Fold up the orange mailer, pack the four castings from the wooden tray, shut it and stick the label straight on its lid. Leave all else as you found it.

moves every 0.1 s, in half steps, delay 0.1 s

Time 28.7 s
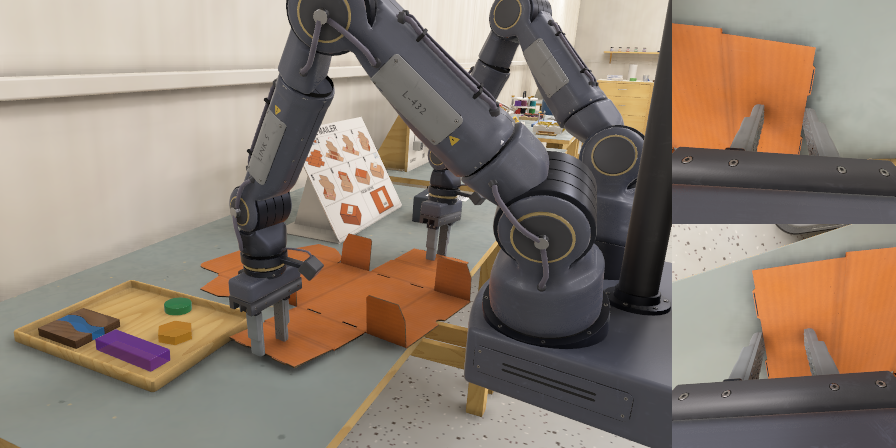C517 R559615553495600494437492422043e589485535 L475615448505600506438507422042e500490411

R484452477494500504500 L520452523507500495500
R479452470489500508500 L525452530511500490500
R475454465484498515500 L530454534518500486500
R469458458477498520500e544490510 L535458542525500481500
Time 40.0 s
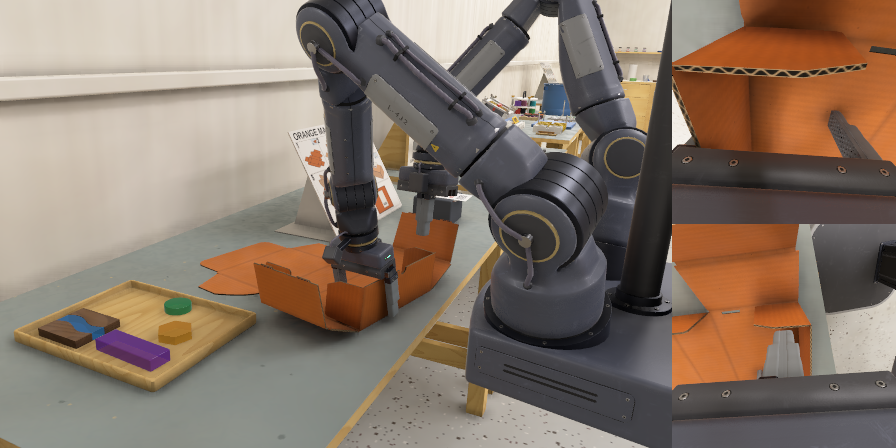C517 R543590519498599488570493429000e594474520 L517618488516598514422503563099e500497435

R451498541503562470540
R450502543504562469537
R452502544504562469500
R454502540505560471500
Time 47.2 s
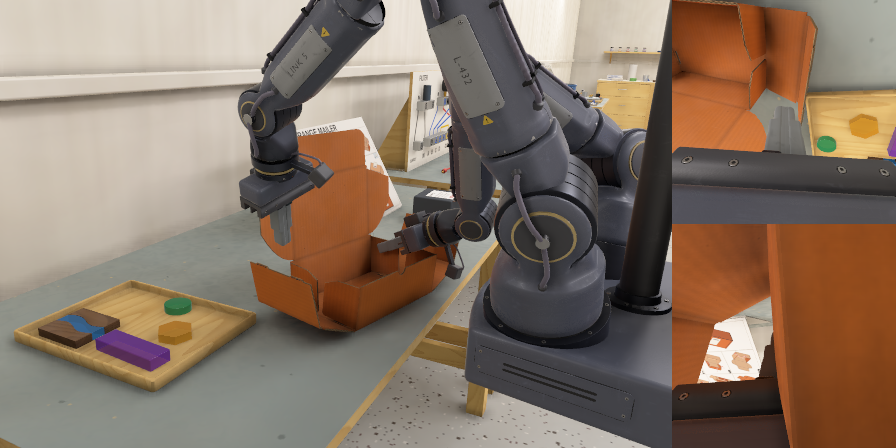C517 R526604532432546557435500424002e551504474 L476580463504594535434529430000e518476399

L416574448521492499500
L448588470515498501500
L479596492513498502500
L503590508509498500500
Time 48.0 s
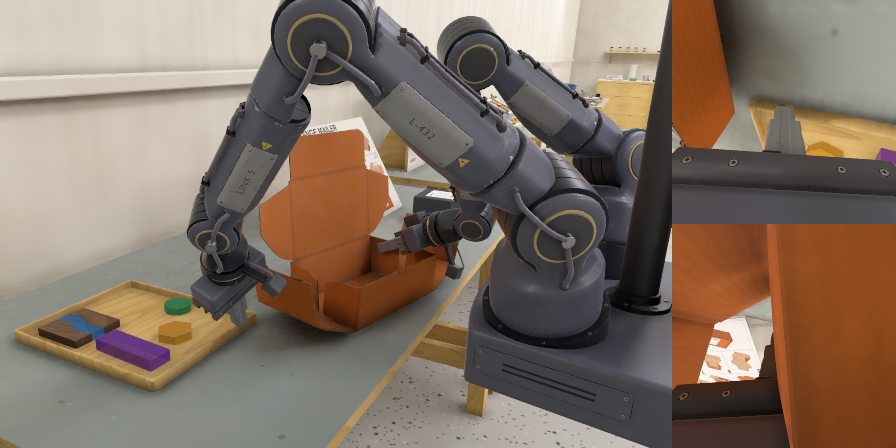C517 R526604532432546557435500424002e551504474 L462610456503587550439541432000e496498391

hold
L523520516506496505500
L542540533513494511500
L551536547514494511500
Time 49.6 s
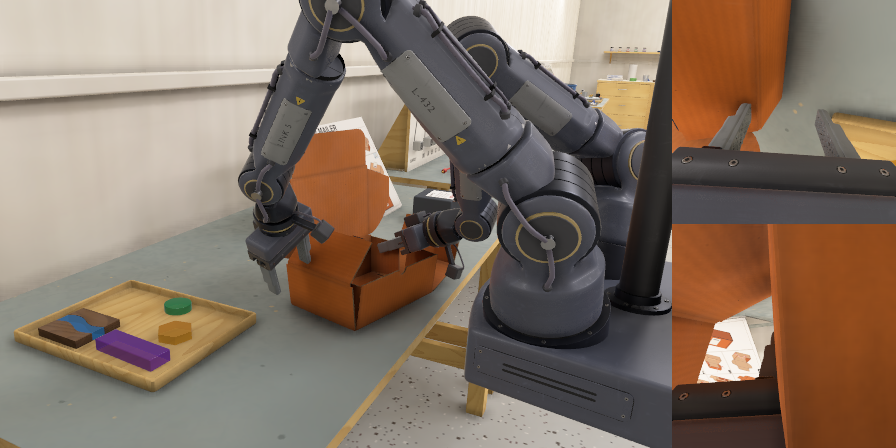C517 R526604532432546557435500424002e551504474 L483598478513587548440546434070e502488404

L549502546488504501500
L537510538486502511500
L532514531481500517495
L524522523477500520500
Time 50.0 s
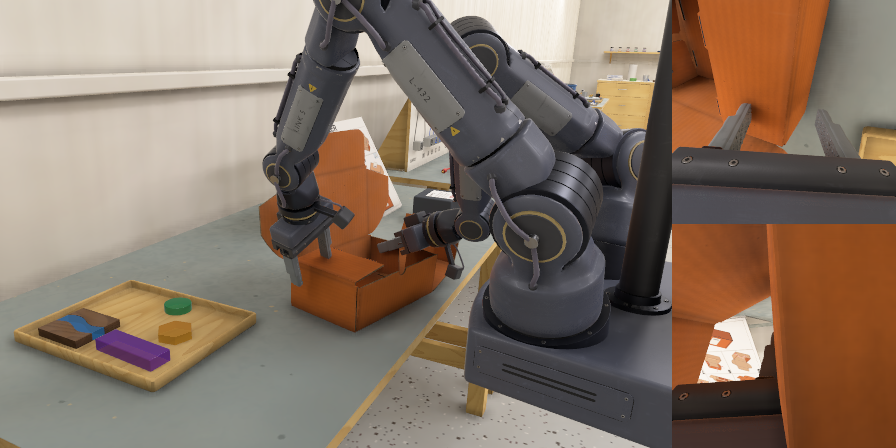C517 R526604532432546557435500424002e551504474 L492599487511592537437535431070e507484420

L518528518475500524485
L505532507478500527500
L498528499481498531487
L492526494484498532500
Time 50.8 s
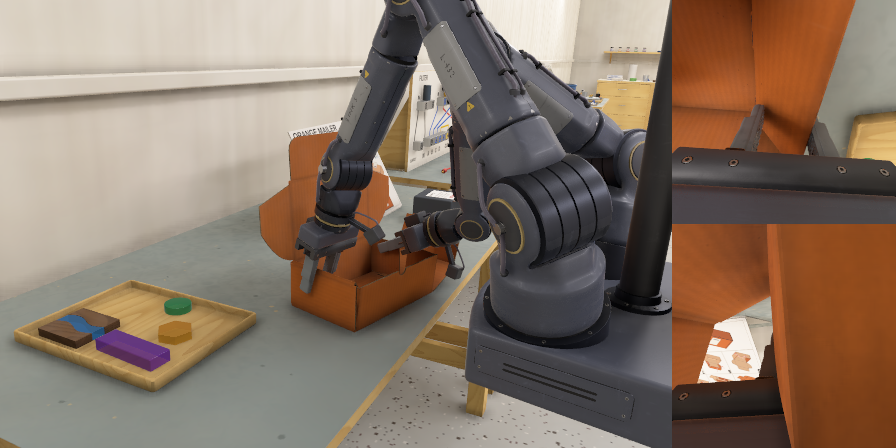C517 R526604532432546557435500424002e551504474 L492608488479596517433498426042e527483449

Le476500482
Le476502482
Le475504479
Le473506478
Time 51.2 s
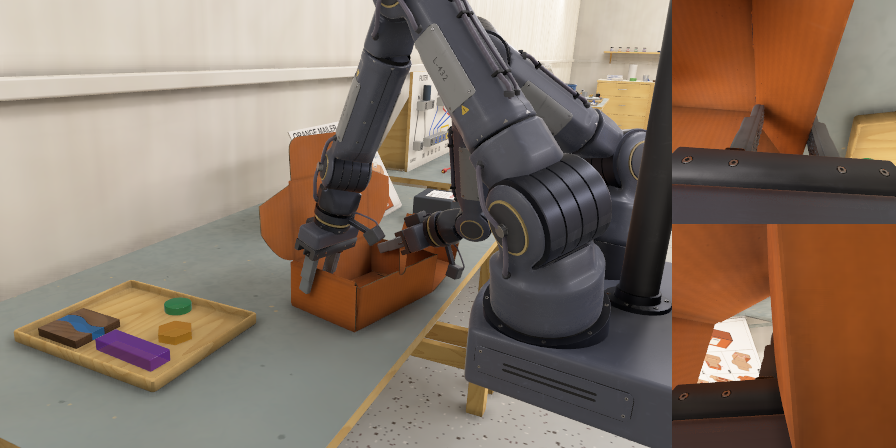C517 R526604532432546557435500424002e551504474 L492608488479596517433499426042e523483445

L499504497499500506487e492504498
L494512495497500521500e553504557
L489512495496502527500e591508588
L493506497497502521500e566508561
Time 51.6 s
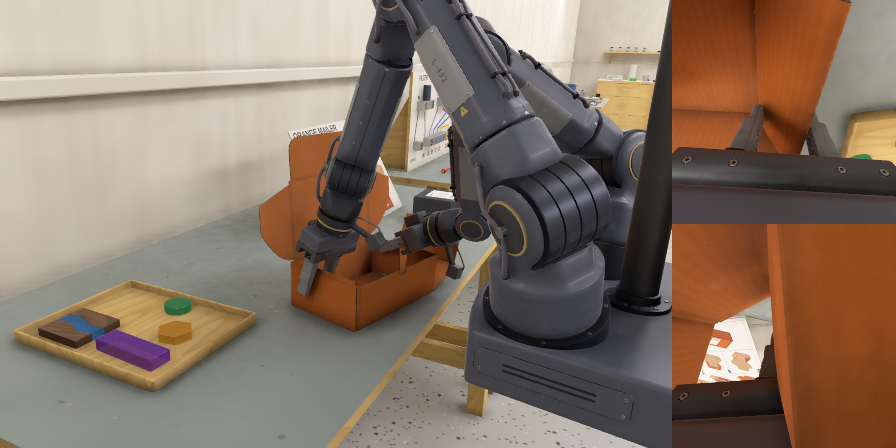C517 R526604532432546557435500424002e551504474 L491610488469594517433491427036e530484453

Le511504514
L499502497e482502491
Le472502484
L501500498499498502495e465502476
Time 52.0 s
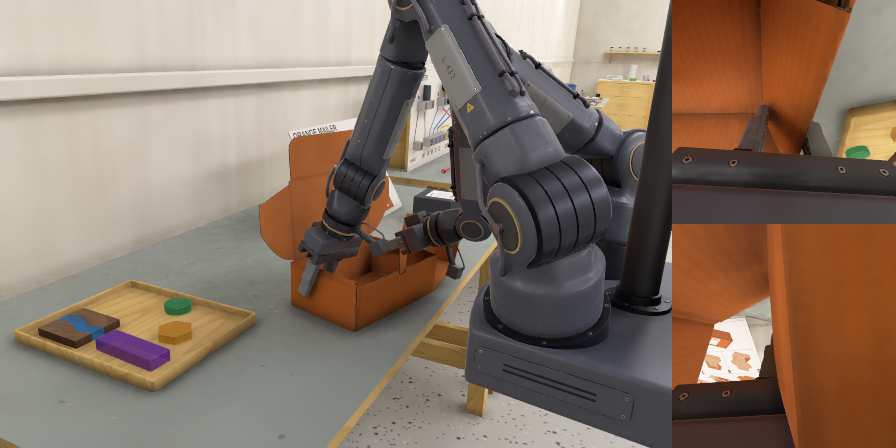C517 R526604532432546557436500424002e551504474 L490610487466593516433488427032e530484453

L499500497499498502490e461504475
L495504496499500511500e490508502
L490510493497502525490
L487516494497502525492
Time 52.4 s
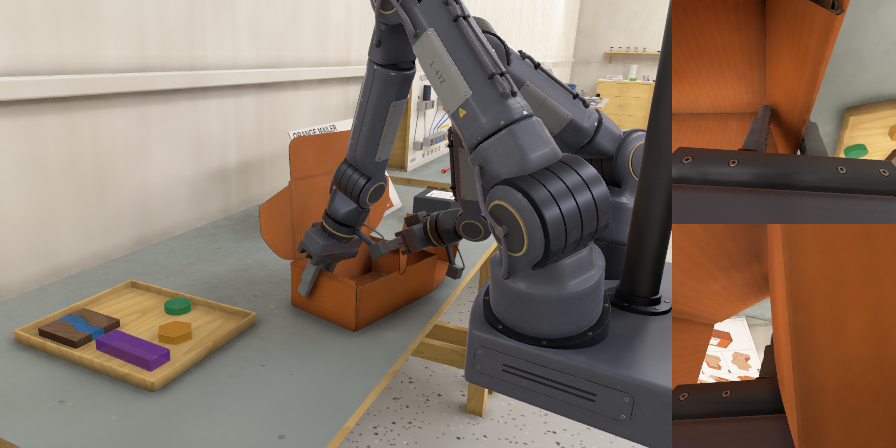C517 R526604532432546557436500424002e551505474 L489610487463591517433486427025e524484449

L491522496
L493526497
R504510497 L497526496496498503495
R504510495 L499526497
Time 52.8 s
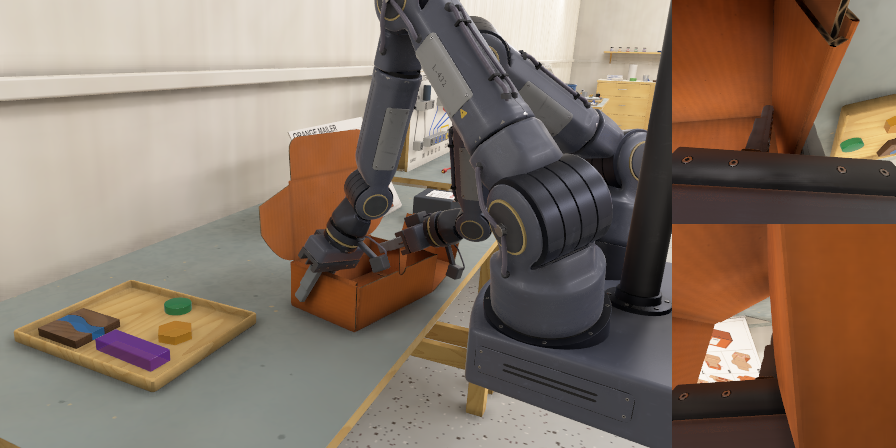C517 R526604532432546557436500424002e551504474 L487613486456588517433481428022e526487454

L501528498
R505510494 L500528500499498502500e483524516
R507510495 L500532500501500503510e479528516
L499532502e471528510
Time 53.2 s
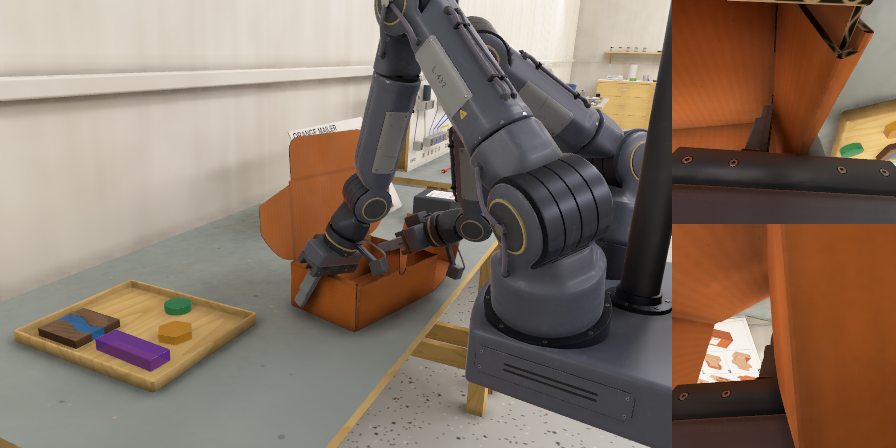C517 R526604532432546557435500424002e551505474 L487615485457589515434480427024e526488456

Le468526502
hold
hold
L499522502501500507491
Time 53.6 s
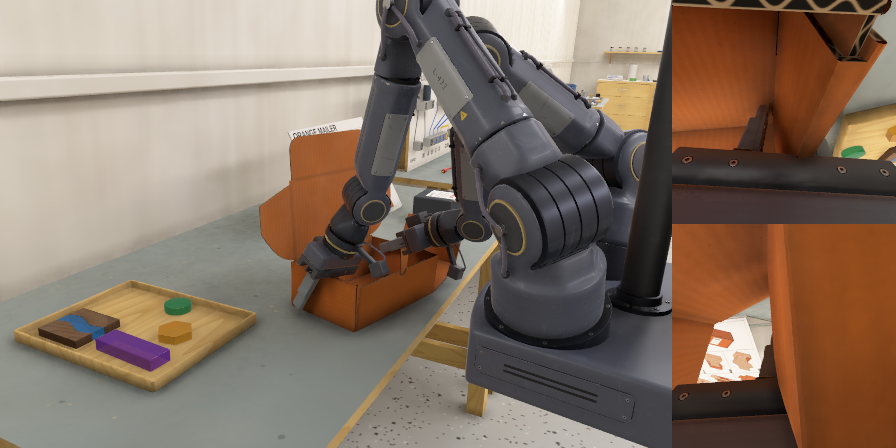C517 R526604532432546557435500424002e551505474 L488616485457589515434481427033e526489457

L497522501501500507500
hold
hold
hold
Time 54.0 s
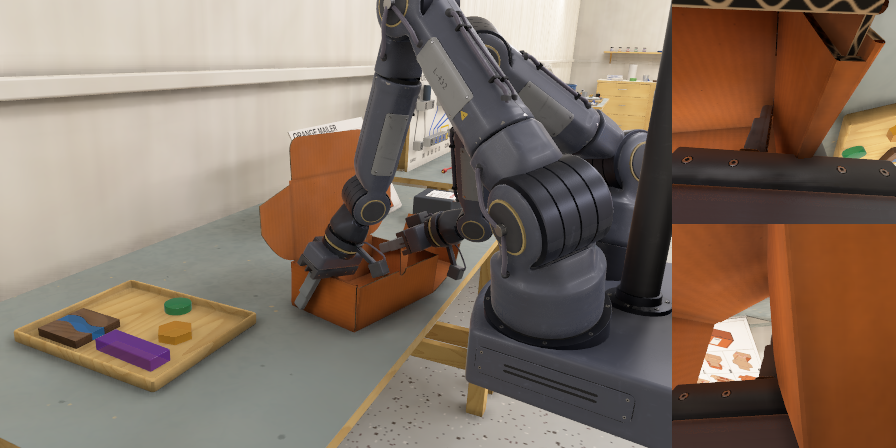C517 R526604532432546557435500424002e551505474 L488616485458589515433481428025e526489457

hold
R500500500500500500500
hold
hold
hold
R500500500500500500500
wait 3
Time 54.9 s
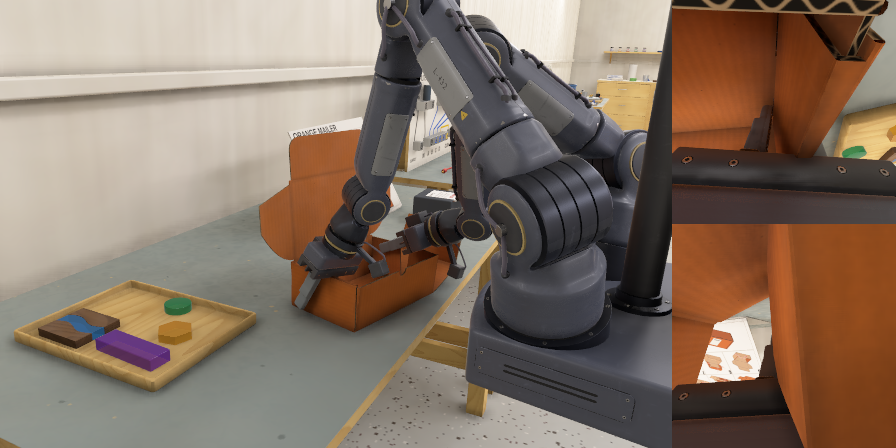C517 R526604532432547557435500424002e552504474 L488616485458589515433481428025e526489457

R500500500500500500528
hold
hold
hold
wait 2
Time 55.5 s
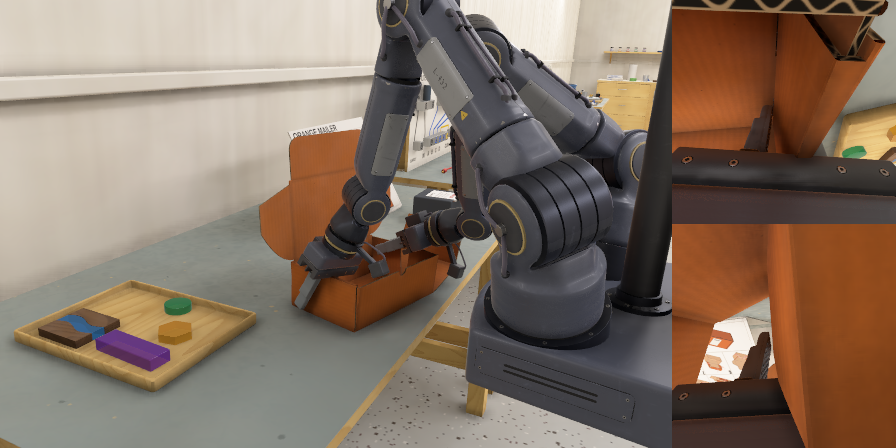C517 R526604532432547557435500424030e552504474 L488616485458589515433481428025e526489457

R501500498 L497520501501500507495
R517492484503500504500 L497510501
R539484466503500504470 L497498501504500506487
R551462458495500496500 L498494504511498501500
R547438467484502488500 L500494504517498493490
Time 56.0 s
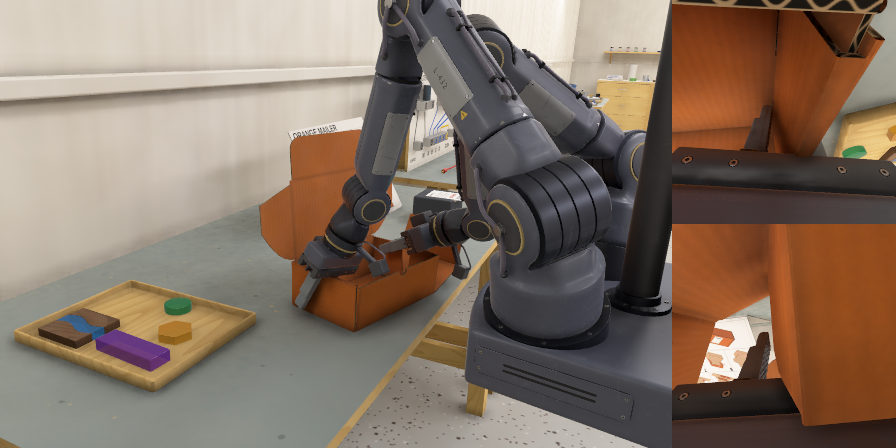C517 R530603529432546557435499424030e553504471 L488616485458589515433481428023e527489457

R539428483474502481500e635352534 L500496504518500491490
R530434499468502478500e660362555 L502500505517502493491
R523436507467502477500e675384565 L502502505517500493500
R525442521462500477500e671414587 L503502504512500494500
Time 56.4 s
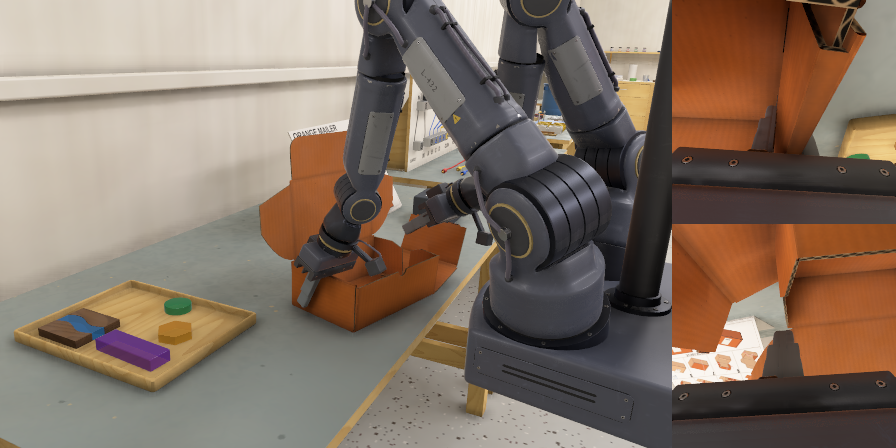C517 R537590525439562549434495425000e577478476 L488615486466591525433495426014e518488448

R532450540457496475500 L499504502507500499496
R537462560454494476500
R540480573457494479500e600498615 L500504500501500503500
R542492578460496485500e557510594
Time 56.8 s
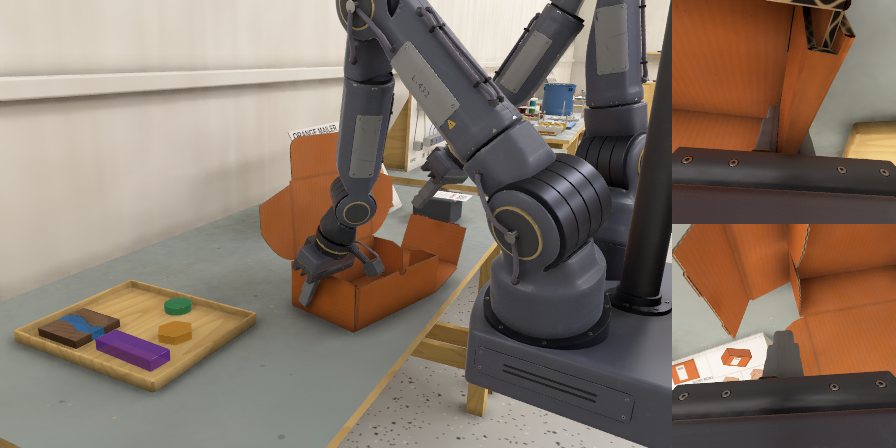C517 R543579532450582527435485426000e609465497 L488615487469590530433501426010e512489442

R539508575467496491500e514514571
R538522569473494496500e478516558
R539538570477494498500e456522559
R538556565479496501500e448532570
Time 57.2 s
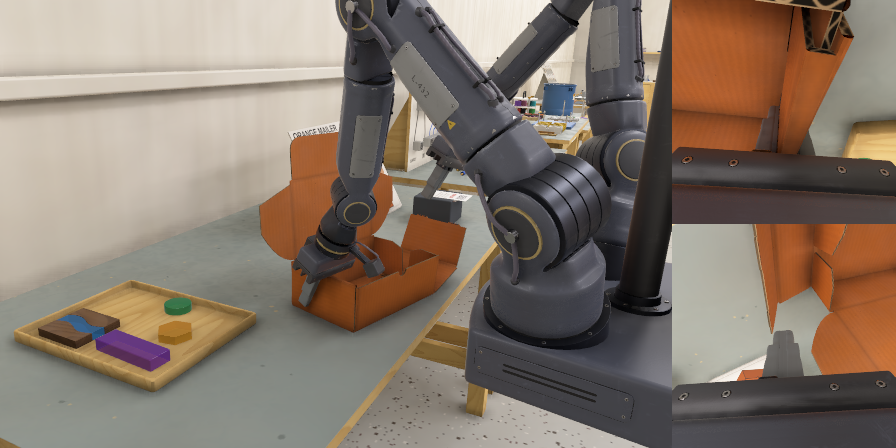C517 R552581550456590502436471429000e613469516 L488615487468590529432500426010e512489442

R534576559484498506500e449546587
R520592536490500506500e461554594
R507596512495500506500e472558591
R497584496499500506500e481554575
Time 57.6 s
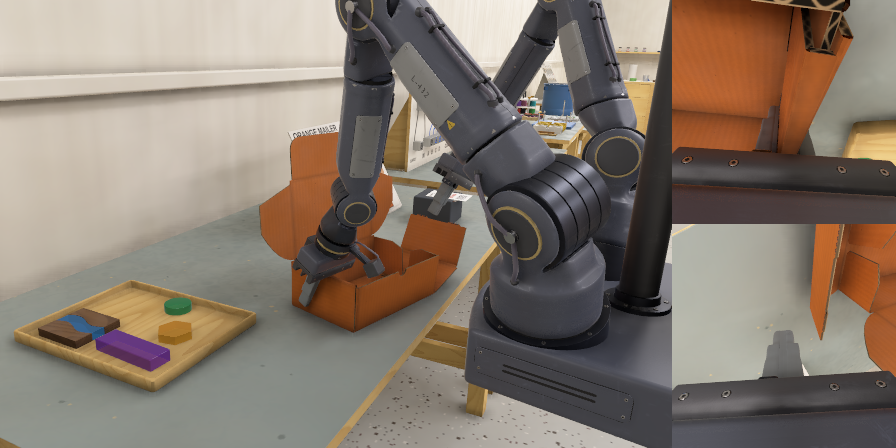C517 R557597560453588492438461432000e604479534 L488615487468590530432500426010e512489442

R497572492500502504500
R498542495501502503500
R500518496
hold
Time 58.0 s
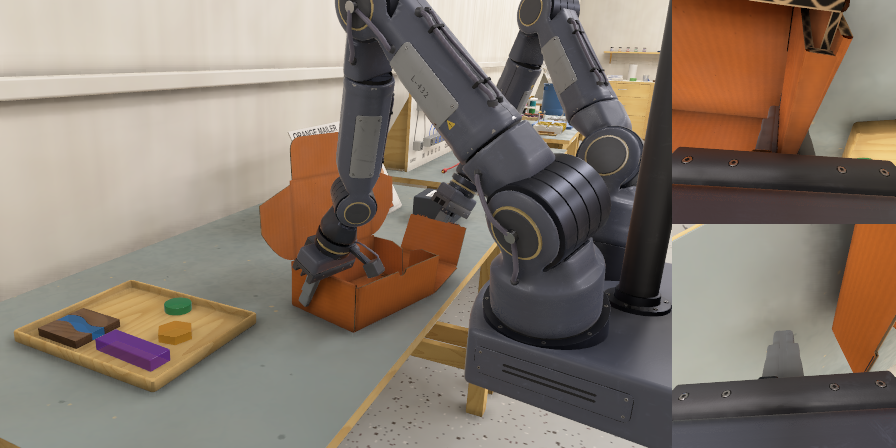C517 R556610559451587492438459433000e603486542 L488615487468590530432500426010e512489442

hold
R493510488503502504500
R486520478505506509500
R486526469506508510500
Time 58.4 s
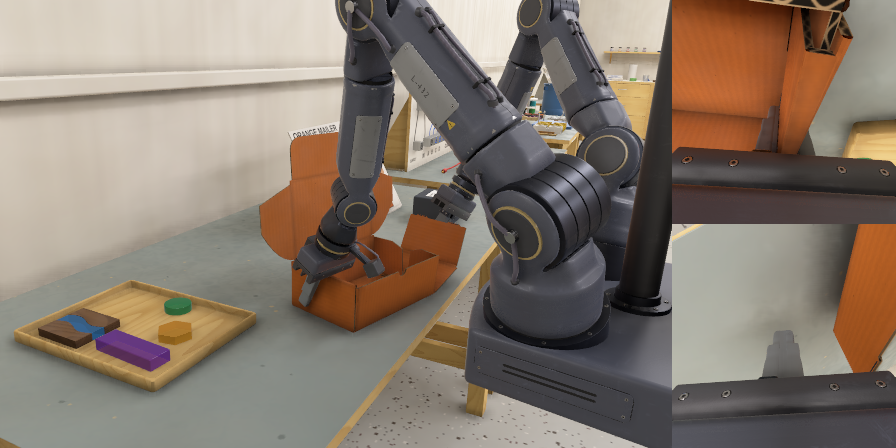C517 R555611558449586494439459433000e605487545 L488615487468590530432500426010e512489442

R486524469505508509500
R475518464505506507500
R466510461505506507520
R469492467506504505500
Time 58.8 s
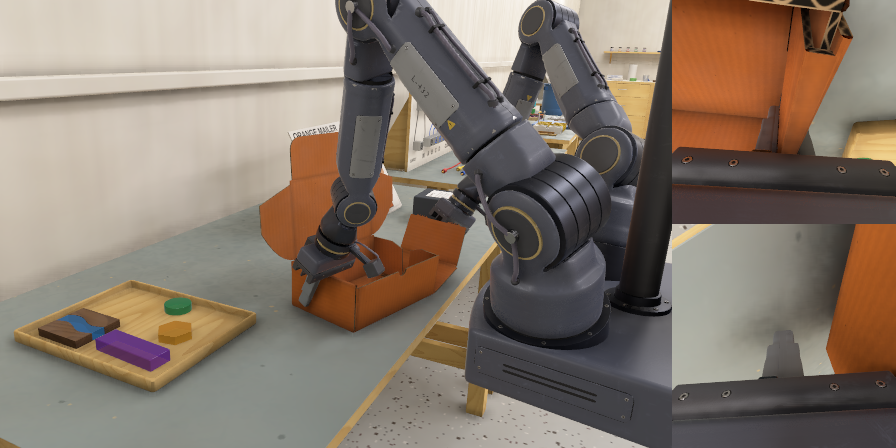C517 R551615552444583499438457435000e605491549 L488615487468590530432500426010e512489442

R479474479504502502540
R487456485498500499540
R490448484495496496540
R493456479492494494540
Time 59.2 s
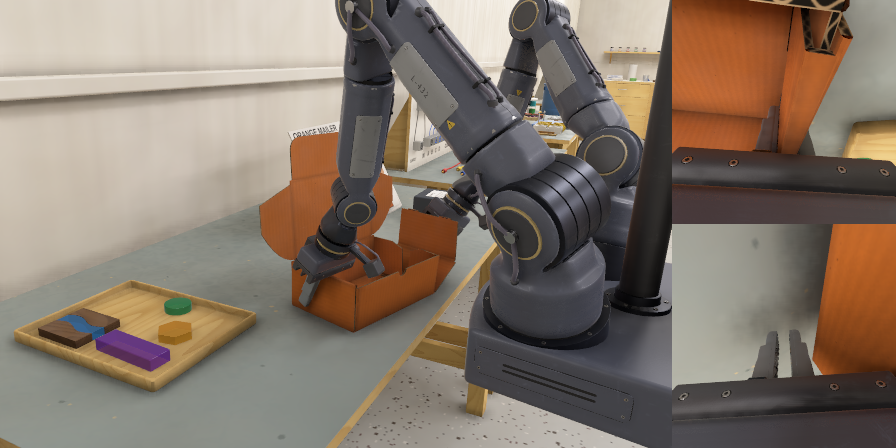C517 R547611547443582501437458435019e601488544 L488615487468590530432500426010e512489442

R491468482492496494531
R487474489495498497500
R484474488495496497508
R477470469487492494500
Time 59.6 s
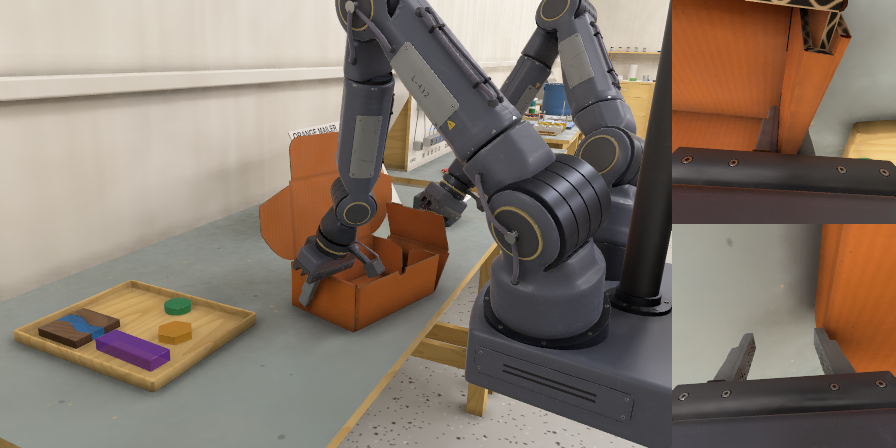C517 R545604544446584496437457435064e613486545 L488615487468590530432501426010e512489442

R469466454485492490500
R464474445486492489500
R457486442486492489500
R456496443493494488500
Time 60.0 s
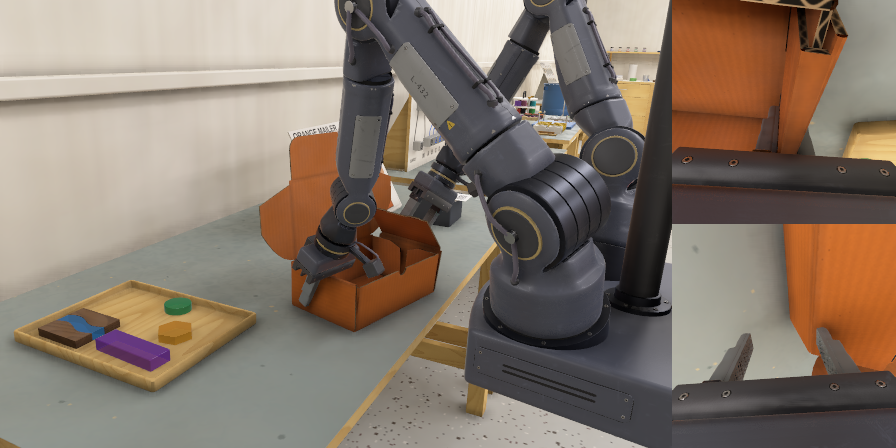C517 R538598536453587485439455435069e598478529 L488615487468590530432501426010e512489442

R457502450499496488500
R465508458509498486500
R470516466515500483496
R477524473521500479500
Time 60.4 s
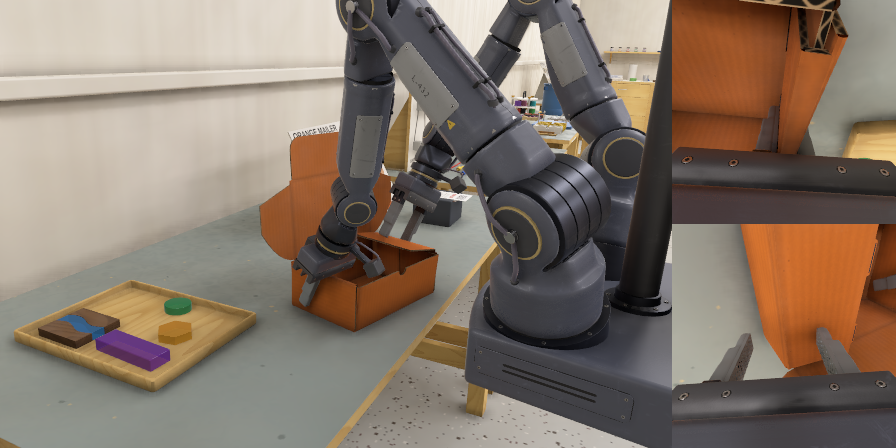C517 R530598527460590483437460434070e589477521 L488615487468590529432500426010e512489442

R485528481525500476485
R494530495528502478500
R501528503531502482483
R505528509533502487500
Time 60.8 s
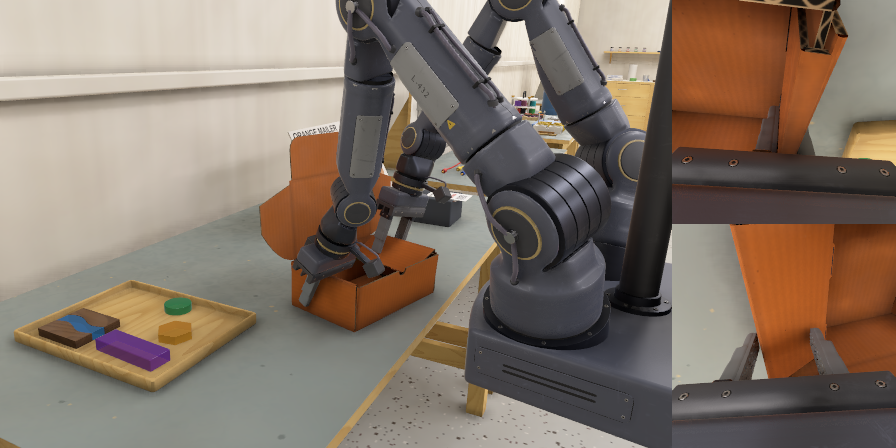C517 R527604523475597499432481429055e574479500 L488615487468590529433500426010e512489442

R505526509535500492484
R506526514536500495500
R505522513537498498490
R507522517536498500488
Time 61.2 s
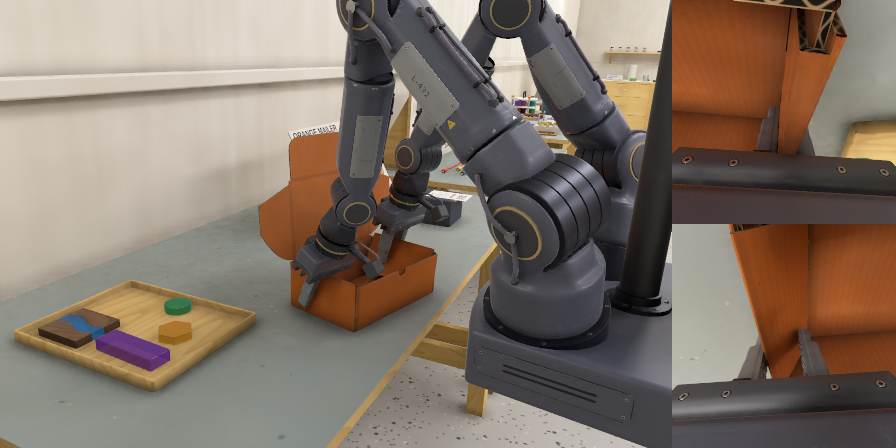C517 R528608527482595526431507428030e565488476 L488615486468590529433500426009e513489443

R507524517533498500500
R506526514522500500500
R508530511512500499500
R507530508
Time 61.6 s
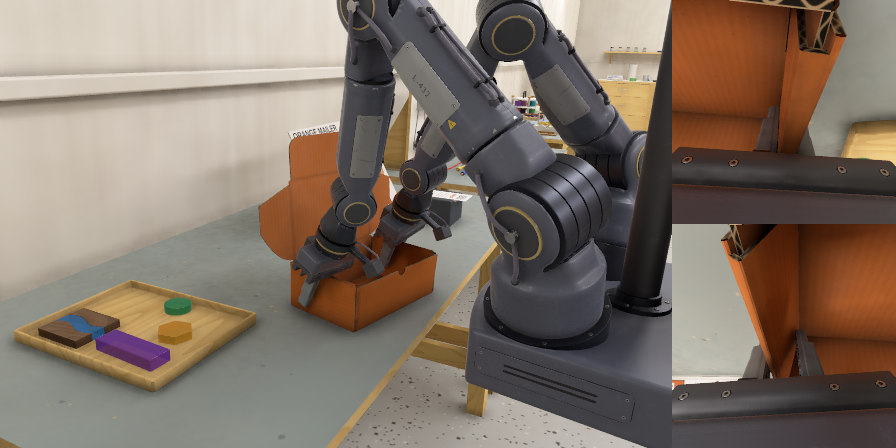C517 R529610529480588542433519429024e562493467 L488615486468590529433500426009e513489443

R506532505501502498495
R505530503
R504532500
R504532500
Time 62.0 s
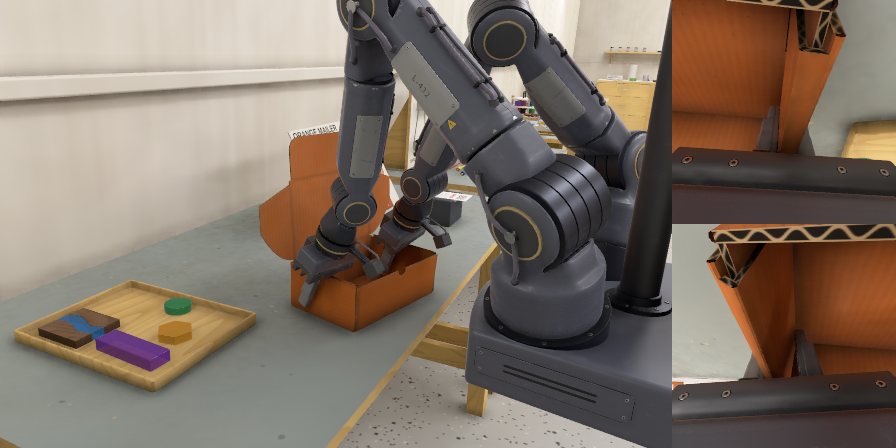C517 R529614530480588543433519429023e559495469 L488615486468590529433500426009e513489443

R502534501504502500510
R502532501505500503500
R502528501505500504497
R502526501505500504495
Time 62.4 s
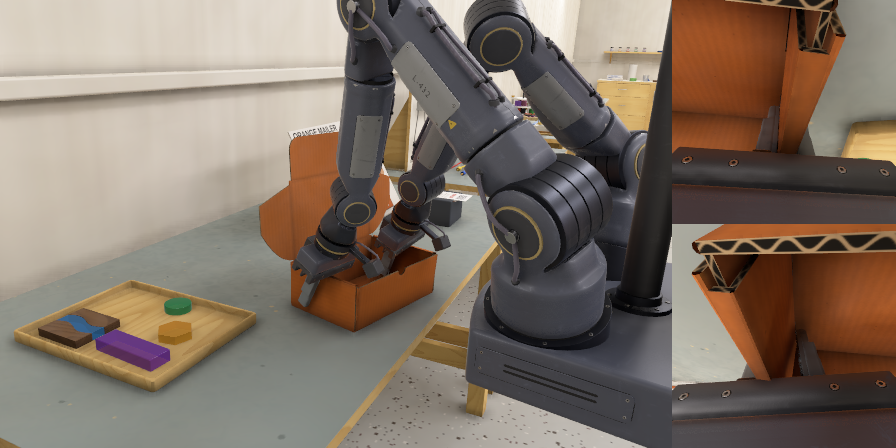C517 R530616530482589542433520429033e558497469 L488615486468590529433500426009e512489443

hold
hold
hold
hold
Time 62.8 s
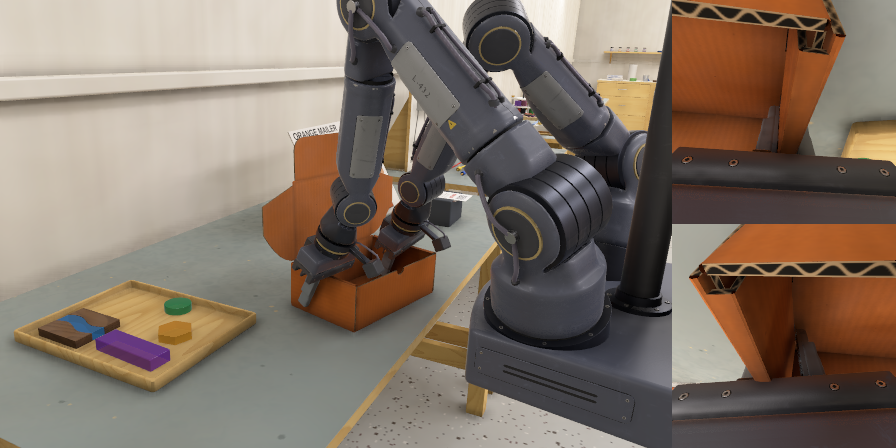C517 R530616530482589542433520429026e558497469 L488615486468590529433500426009e512489443

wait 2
R496504505505498503494
R492488507505496503518 L501504503501500503520
R489486508506496505500
R496494505
